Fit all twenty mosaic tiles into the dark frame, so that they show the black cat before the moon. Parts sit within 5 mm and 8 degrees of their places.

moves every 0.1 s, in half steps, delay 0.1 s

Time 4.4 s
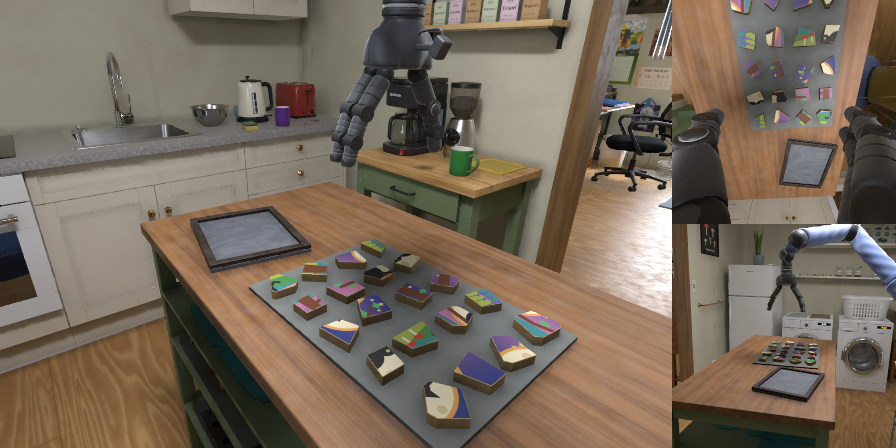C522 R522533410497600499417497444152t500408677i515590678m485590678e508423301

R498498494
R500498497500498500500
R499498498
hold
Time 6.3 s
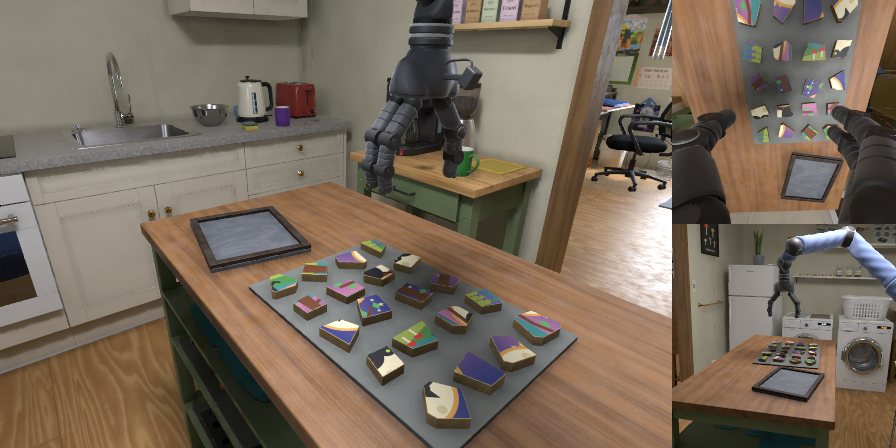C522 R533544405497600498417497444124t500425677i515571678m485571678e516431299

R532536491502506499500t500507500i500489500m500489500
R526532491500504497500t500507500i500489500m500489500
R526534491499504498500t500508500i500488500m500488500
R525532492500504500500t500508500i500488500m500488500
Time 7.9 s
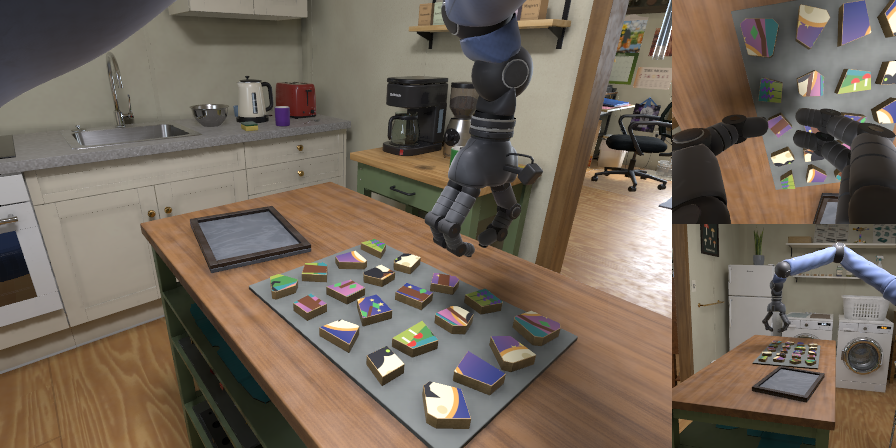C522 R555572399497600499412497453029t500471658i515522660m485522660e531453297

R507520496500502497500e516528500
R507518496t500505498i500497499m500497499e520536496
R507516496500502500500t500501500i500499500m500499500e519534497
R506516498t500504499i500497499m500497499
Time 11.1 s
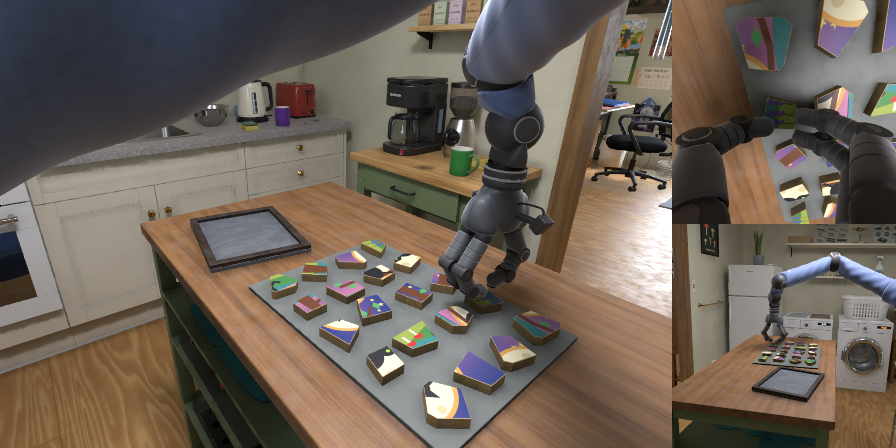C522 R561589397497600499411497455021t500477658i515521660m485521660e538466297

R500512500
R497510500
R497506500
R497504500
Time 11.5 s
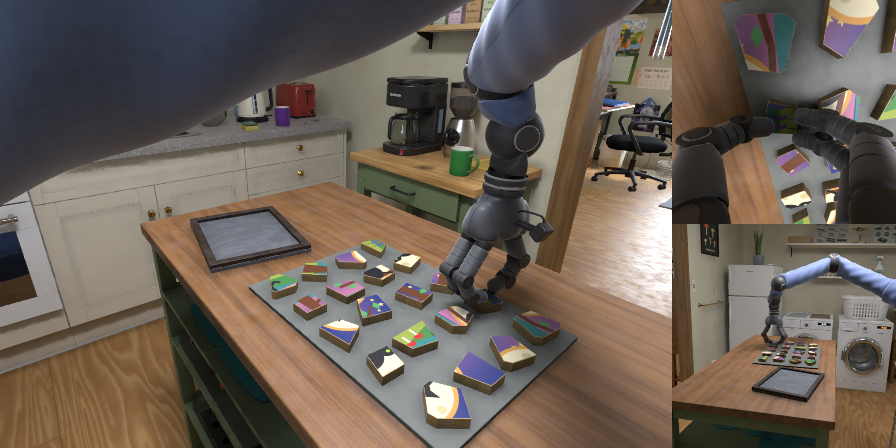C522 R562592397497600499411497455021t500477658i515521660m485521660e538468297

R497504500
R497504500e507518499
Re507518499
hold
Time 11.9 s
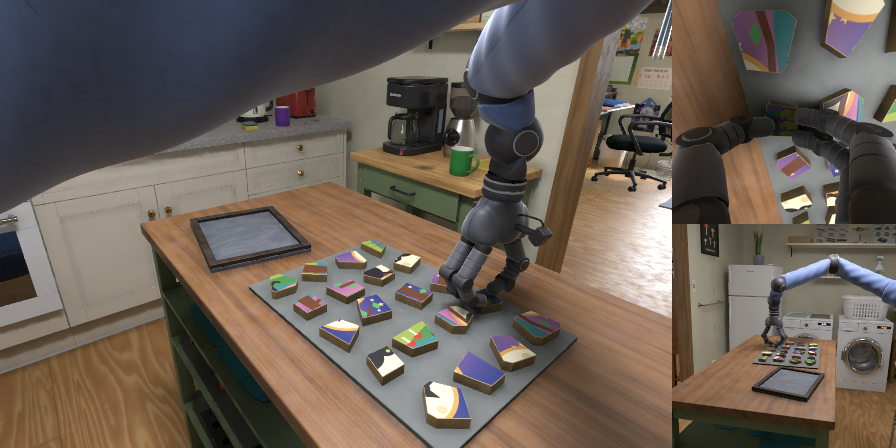C522 R562593397497600499411497455021t500477658i515521660m485521660e539469297

hold
R496500501
R497502500
hold
Rt500499501
hold
Rt500499502
hold
R497496500
R497490500t500496502i500503500m500503500
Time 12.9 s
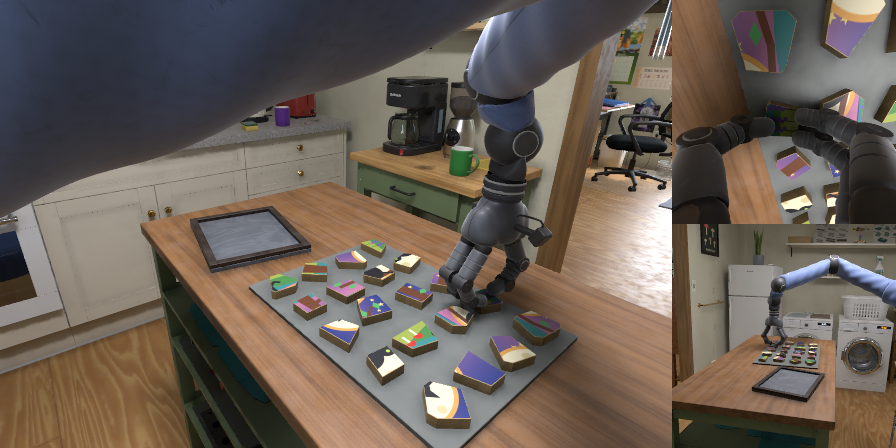C522 R562593397498600499411497455021t500478658i515521660m485521660e539470297

R497488500t500486503i500511500m500511500
Rt500486501i500511500m500511500
R496492501t500492500
Rt500499498
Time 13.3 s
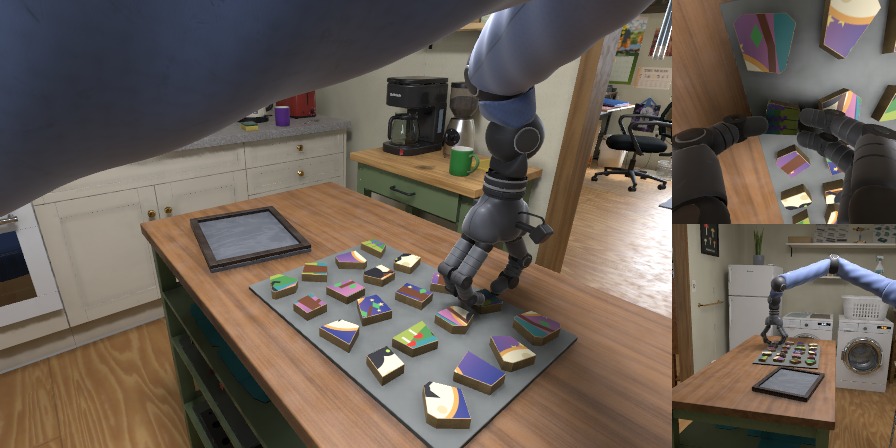C522 R562592397497600499411497455040t500467661i515529660m485529660e539469297

R498500501
R497506500
R497506500
R497502500
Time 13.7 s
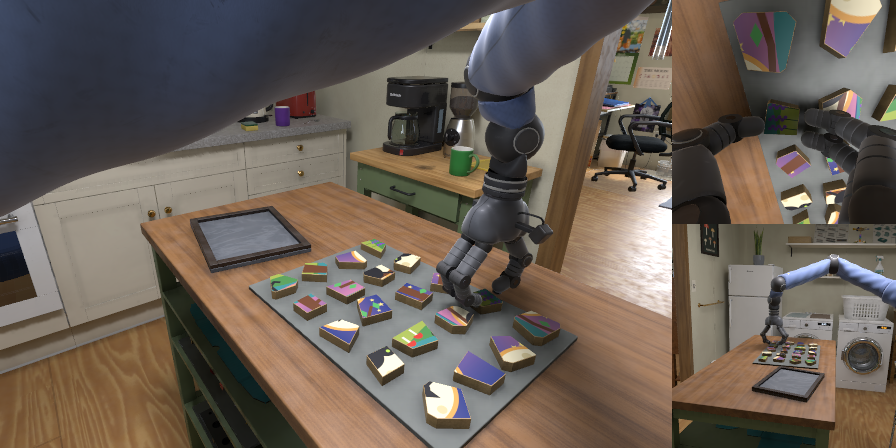C522 R561593397497600499411497455044t500465659i515533660m485533660e539470297

R497500500
Rt500505500i500493500m500493500
Rt500510500i500490500m500490500
Rt500506500i500495500m500495500
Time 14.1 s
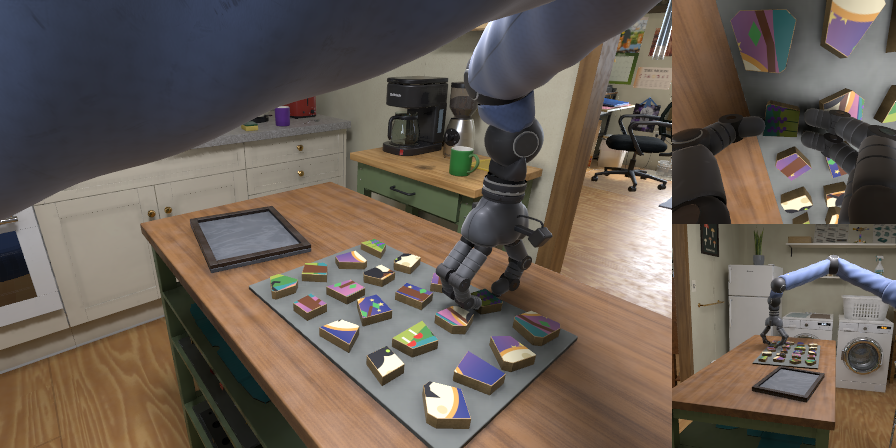C522 R562594397497600499411497455042t500467659i515531660m485531660e540470297

Rt500500499i500499500m500499500
Rt500501498i500498499m500498499
Rt500503497i500497498m500496498
Rt500505498i500496498m500496498
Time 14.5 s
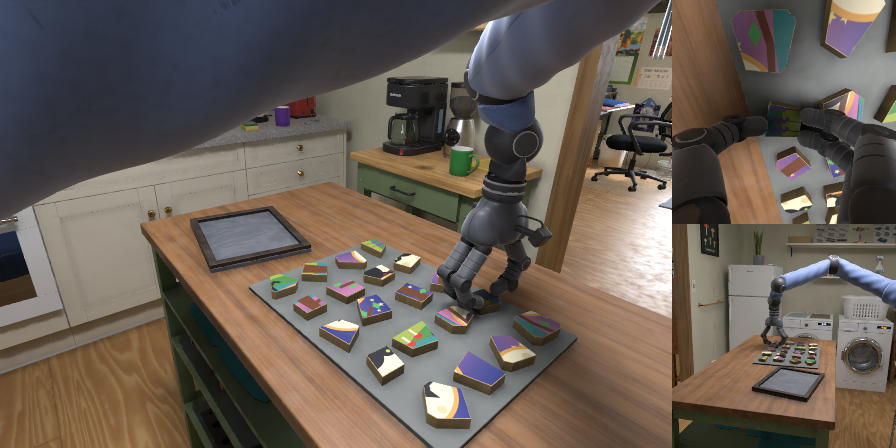C522 R562594397497600499411497455036t500469659i515528661m485528661e540470297

hold
Rt500506498m500495498
hold
R497492500
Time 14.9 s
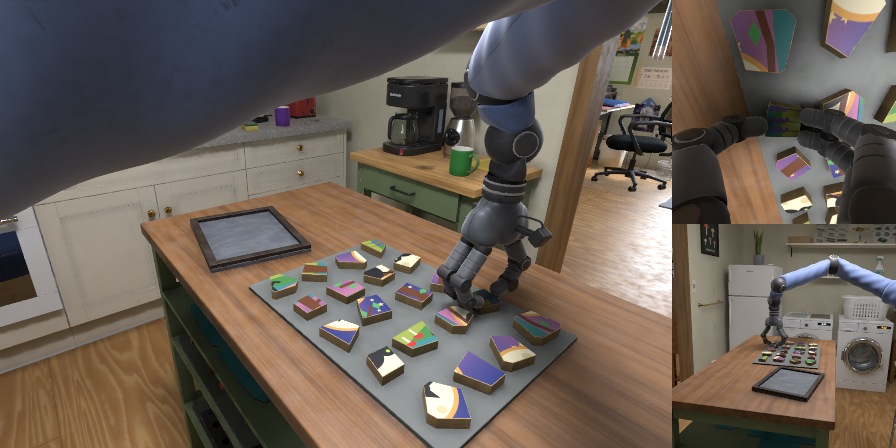C522 R562594397497600499411497455036t500469659i515527660m485528660e540470297

R497488500
R497488500
hold
hold
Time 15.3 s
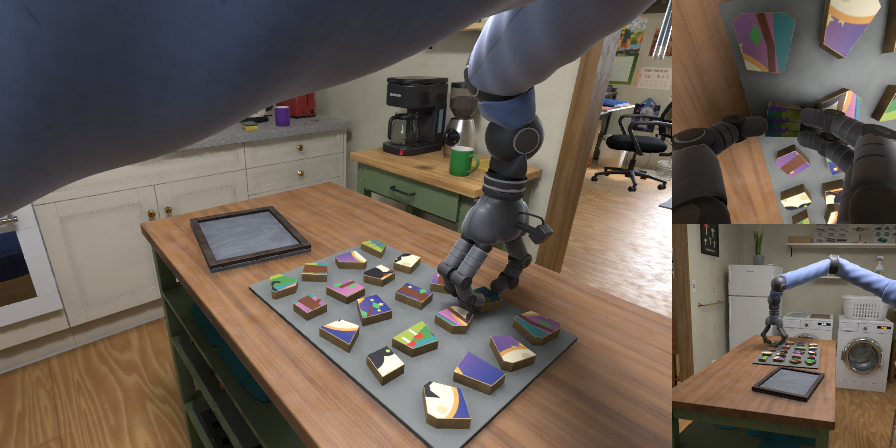C522 R562592397497600499411497455036t500469659i515527660m485528660e539470297

R498496501
hold
R493490504t500505498m500496498
R482472507t500504499i500497499
R466460516m500497499
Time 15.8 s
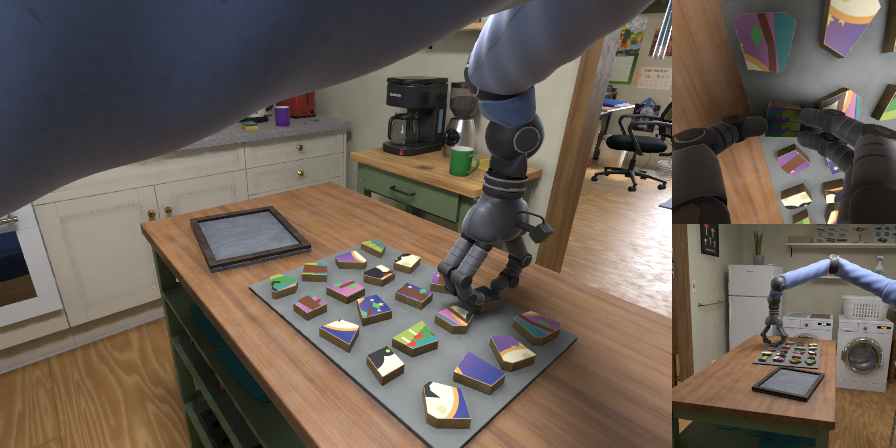C522 R561592397497600499411497455036t500469659i515527660m485528660e539469297

R445460528t500503499i500498499e490480519
R423472542e489482533
R399482557e490490547
R386492563e491496557
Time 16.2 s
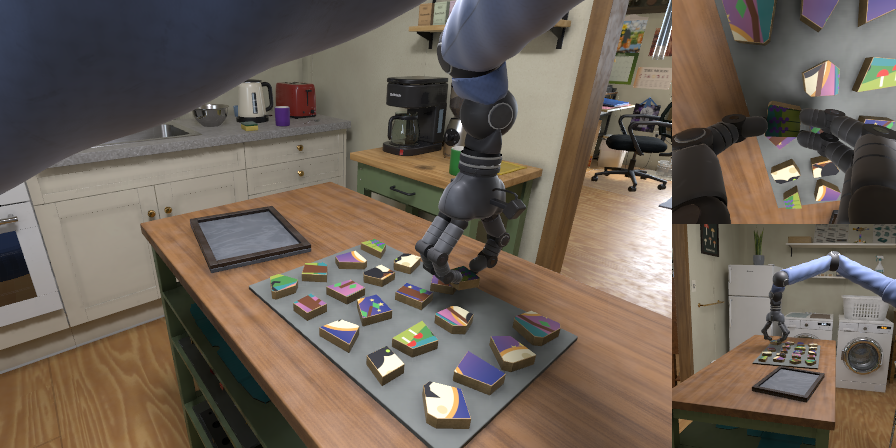C522 R550585403498600499411498455036t500469659i515527660m485528660e537465300

R378496567500500500500e488498566
R378498564m500498499e486500567
R378498564e484500571
R380496566501502502500e481500577
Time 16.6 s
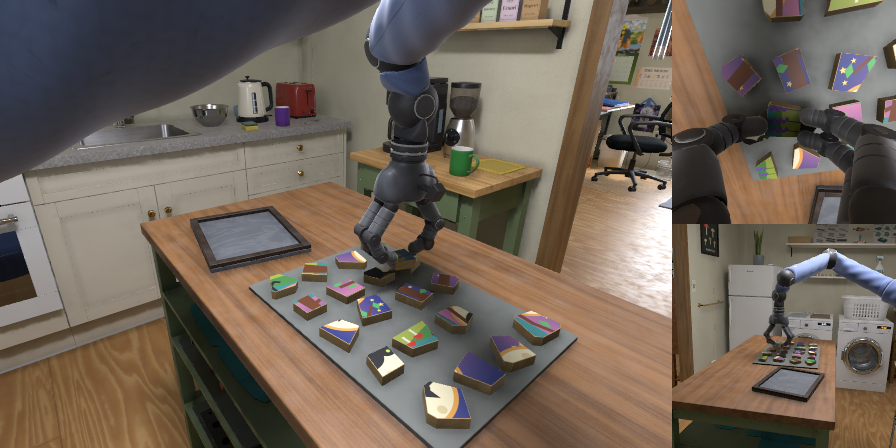C522 R522584419498600499411498455036t500469659i515527660m485528660e532462318

R380498566e477502580
R381498564e473504583
R381498564e469506584
R381498564e466508587
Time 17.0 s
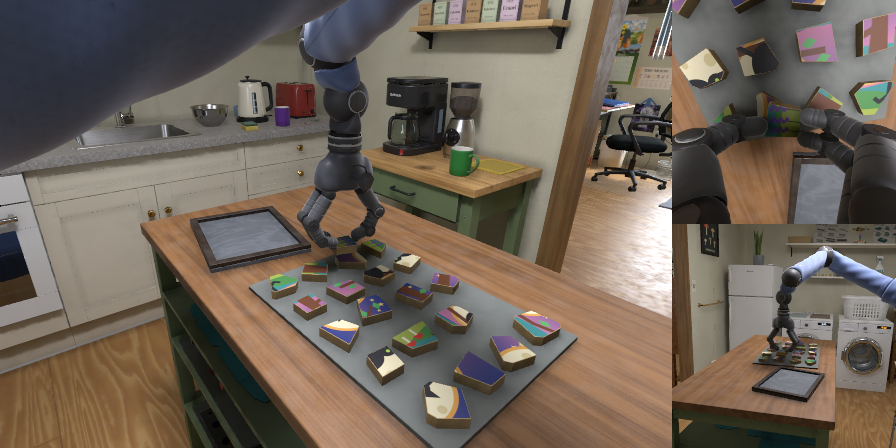C522 R500584432499600499410498456036t500469659i515527660m485528660e528461332

R381498564e460508589
R383496566e455506589
R381498564e452510588
R383498563e446510588
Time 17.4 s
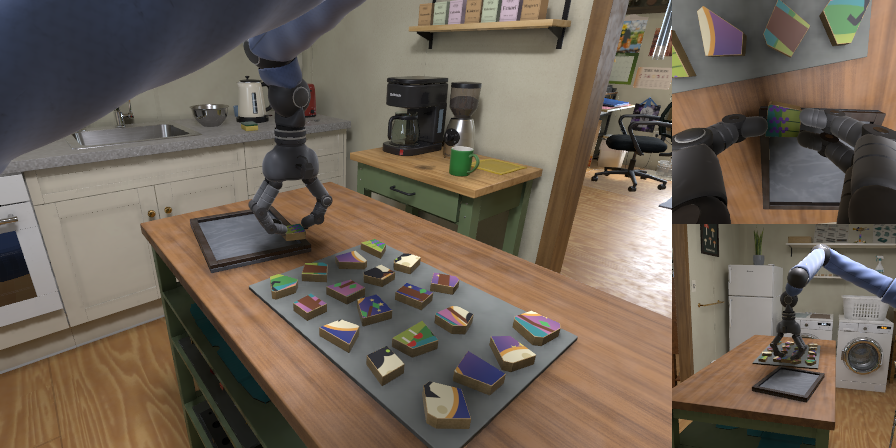C522 R471584448498600499410498456036t500469659i515527660m485528660e515462357

R381498564e439510589
R381498564501502502500e436512586
R381498564e431514585
R387502562e430514581
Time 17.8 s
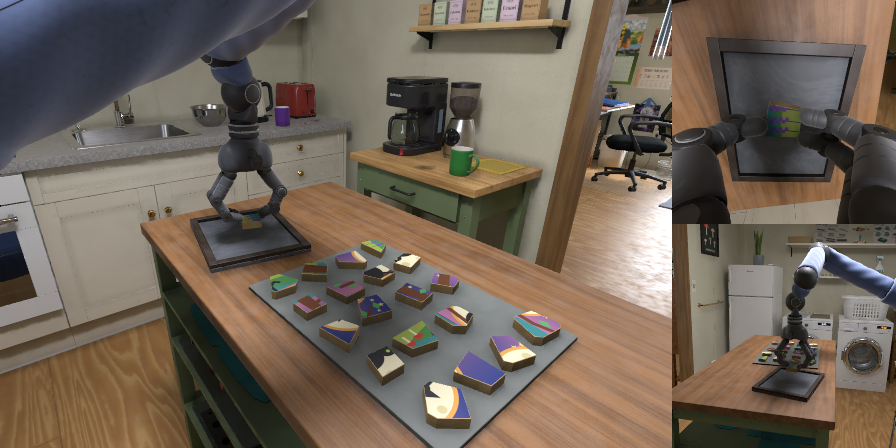C522 R449584460498600499410498457036t500469659i515527660m485528660e504463372

R407504551
R427504538
R454504523
R473504512
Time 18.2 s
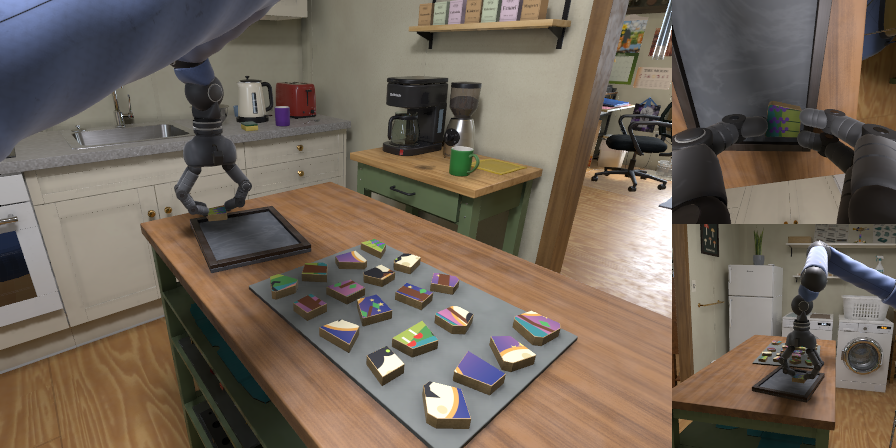C522 R428585472498600499410498457036t500469659i515527660m485528660e490465387

R488506505
R496506501
R499504498
R499502498
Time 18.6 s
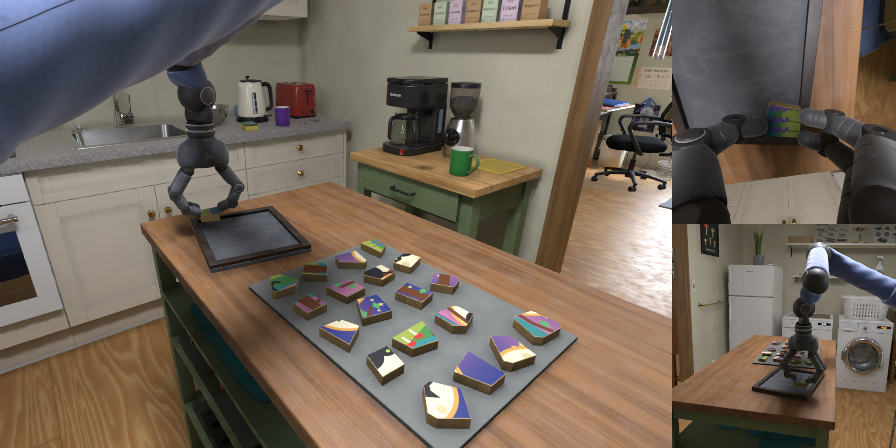C522 R425587474498600499410498457036t500469659i515527660m485528660e488467389

hold
hold
hold
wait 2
R500498497
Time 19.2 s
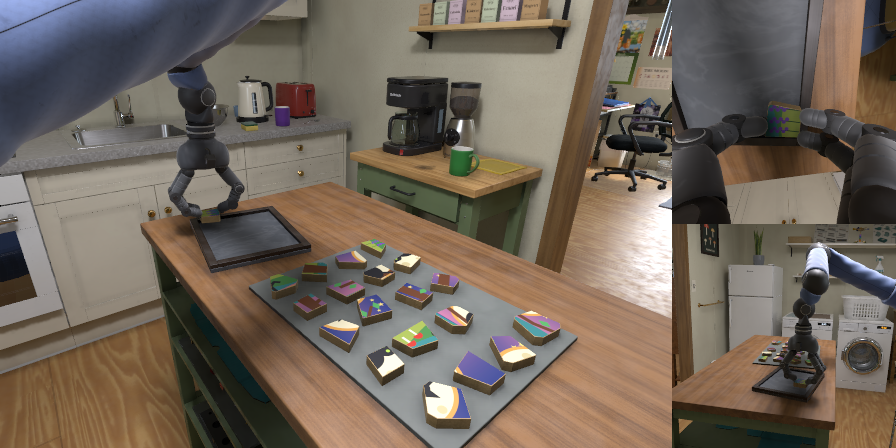C522 R425587473498600499410498457036t500469659i515527660m485528660e488467389

hold
hold
hold
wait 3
R494498508
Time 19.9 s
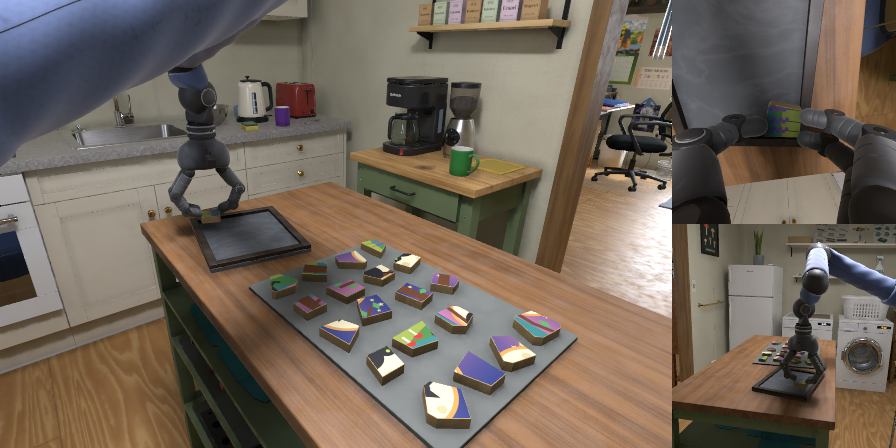C522 R425587473498600499410498457036t500469659i515527660m485528660e489467389

R490498513
R489500518
R487500519
R490498513
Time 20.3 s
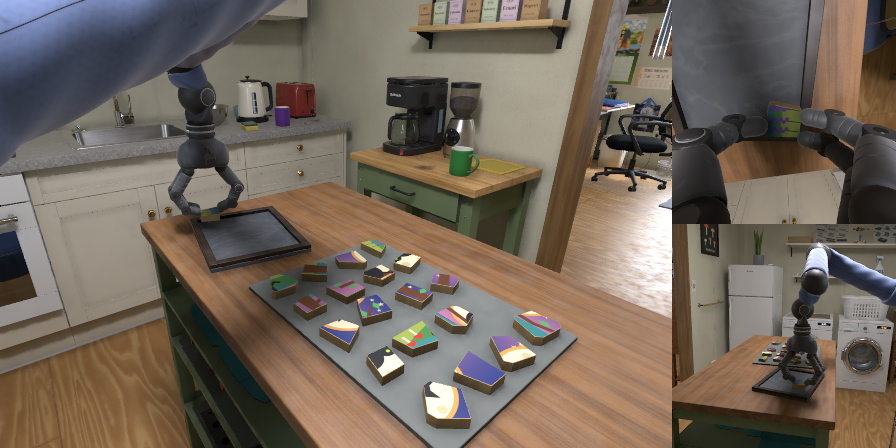C522 R424587476498600499410497457036t500469659i515527660m485528660e486468391

R494498505
R497502503
R497506500
R499508498
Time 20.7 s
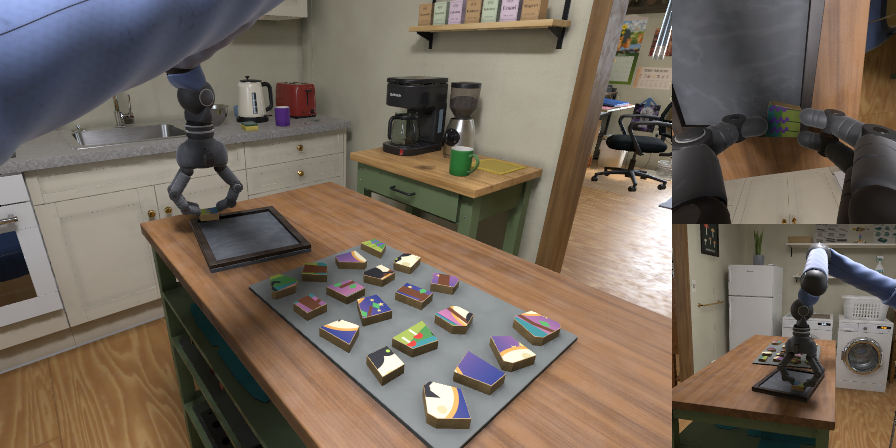C522 R423588478498600499410498457036t500469659i515527660m485528660e485468393

R499510498
R497510500
R497508500
R493508501
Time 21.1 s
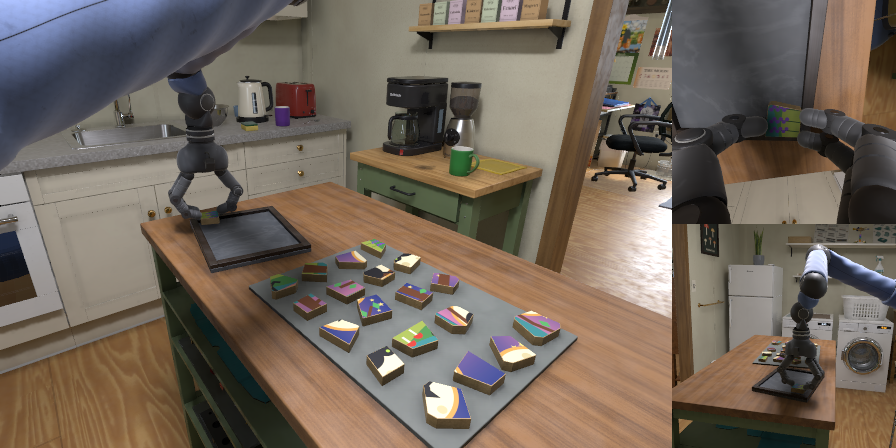C522 R423590478498600499410498457036t500469659i515527660m485528660e485470393

R490508501
R491508502
R496506501t500502499i500499500
Rt500501500m500499500
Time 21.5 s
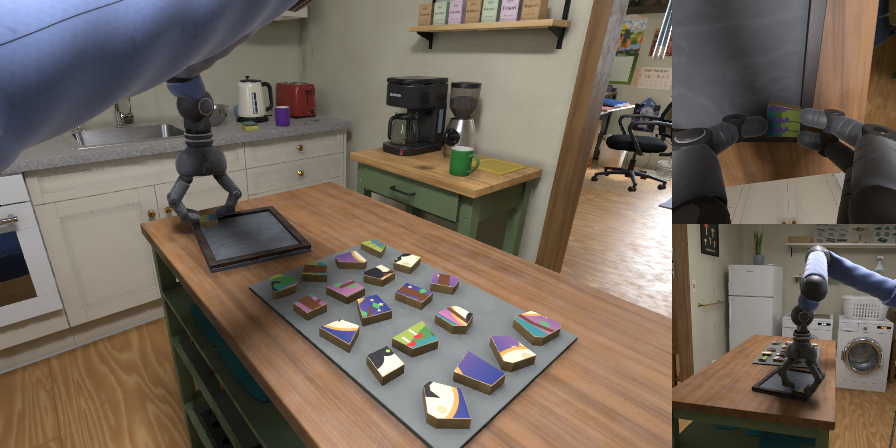C522 R421593478498600499410498457036t500469659i515527660m485528660e484471394

R499498498t500499500i500501500m500501500
Rt500497500i500502500m500502500
Rt500496500i500504500m500504500
Rt500498500i500504500
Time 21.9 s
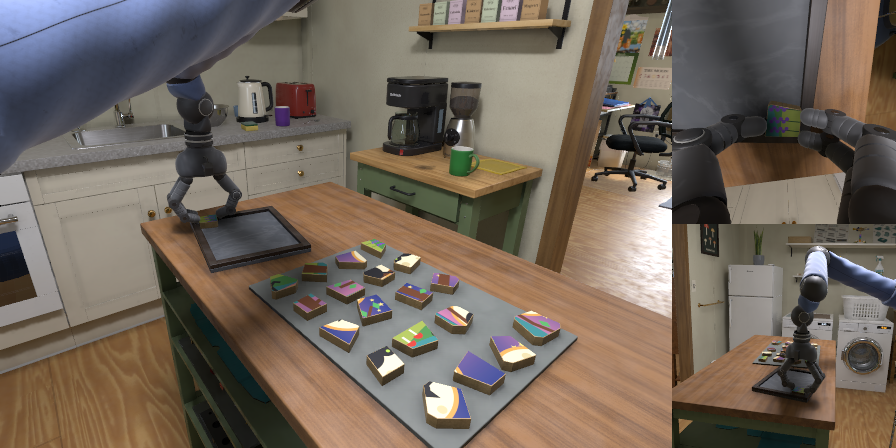C522 R421593478498600499410498457039t500467659i515528660m485529660e485472394

hold
hold
hold
R499490498
R499482498t500499500i500502500m500502500e493488498
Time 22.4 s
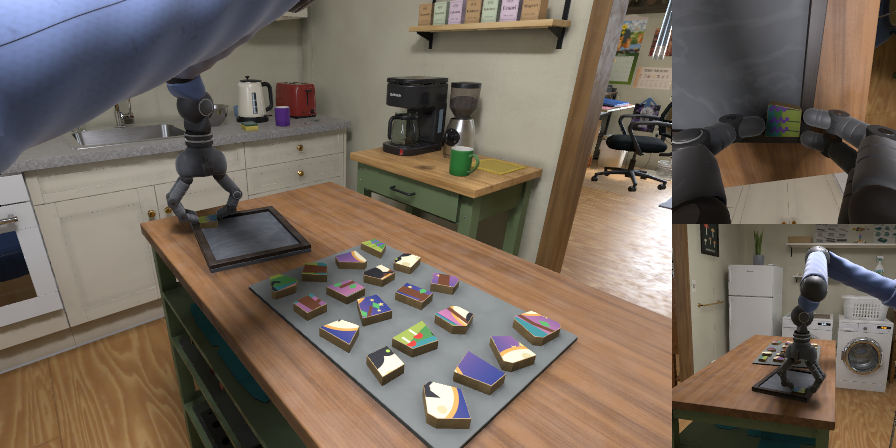C522 R421593478498600499410498457043t500466659i515532660m485532660e485472394

R506474492499502498500
R517470483499504498500
R535470467500508500500
R554476452501512502500
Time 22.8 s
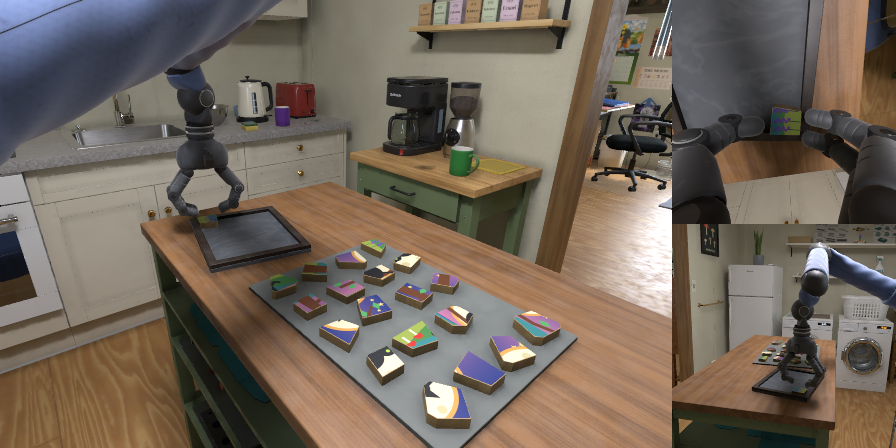C522 R424587476498600499409498459046t500465659i515534660m485534661e485468392

R572484436498516501500
R586492425498518501500e578496425
R593496421500518500500e582498417
R594498420499520498500e579500414
